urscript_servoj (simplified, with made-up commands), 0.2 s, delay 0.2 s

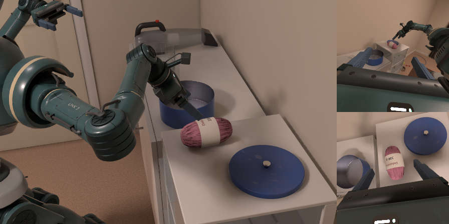R joints 68 110 -59 138 -113 80 73, 334 -476 228, 46 -40 -79, -65 -76 1, 109. L joints 41 35 -16 108 121 -73 134, 423 88 337, -6 -100 -7, -100 7 -6, 110. Torso joints 363. Camera -499 -1033 888, 66 50 -56, 58 -81 -6
right: servoj([1.1918, 1.9214, -1.0277, 2.4083, -1.9723, 1.3961, 1.2799])
right: rq_move(2)
left: servoj([0.7190, 0.6077, -0.2755, 1.8783, 2.1134, -1.2688, 2.3348])
left: rq_move(0)
set_torso([0.363])

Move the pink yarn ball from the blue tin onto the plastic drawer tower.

right: servoj([1.2039, 1.9218, -0.9948, 2.4128, -1.9387, 1.4270, 1.2700])
